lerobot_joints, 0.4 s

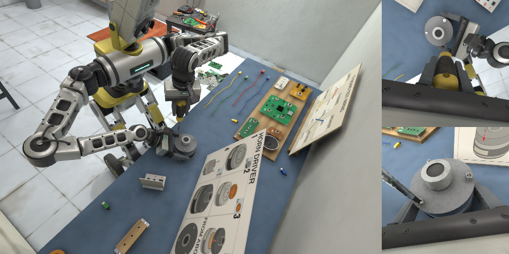R joints 83 56 -101 129 -151 31 56, 439 -52 805, 56 66 -50, 76 -65 0, 92. L joints 115 1 -82 73 -68 104 -140, 401 -57 995, 0 0 -100, -60 -80 0, 32. Torso joints 238. Base. Camera 749 -440 1538, -39 51 -77, 71 69 10
{"right_j1.pos": 83.1, "right_j2.pos": 55.9, "right_j3.pos": -101.2, "right_j4.pos": 129.3, "right_j5.pos": -150.8, "right_j6.pos": 30.6, "right_j7.pos": 56.2, "right_grip.pos": 84, "left_j1.pos": 115.5, "left_j2.pos": 1.2, "left_j3.pos": -82.1, "left_j4.pos": 73.0, "left_j5.pos": -67.5, "left_j6.pos": 104.5, "left_j7.pos": -140.3, "left_grip.pos": 30, "t1.pos": 238.4, "forward.pos": 0.0, "left.pos": 0.0, "turn_left.pos": 0.0}

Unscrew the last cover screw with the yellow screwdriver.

{"right_j1.pos": 83.1, "right_j2.pos": 55.7, "right_j3.pos": -101.2, "right_j4.pos": 129.1, "right_j5.pos": -150.7, "right_j6.pos": 30.6, "right_j7.pos": 56.2, "right_grip.pos": 80, "left_j1.pos": 117.8, "left_j2.pos": 1.4, "left_j3.pos": -86.1, "left_j4.pos": 73.0, "left_j5.pos": -64.2, "left_j6.pos": 101.8, "left_j7.pos": -112.3, "left_grip.pos": 16, "t1.pos": 237.9, "forward.pos": 0.0, "left.pos": 0.0, "turn_left.pos": 0.0}
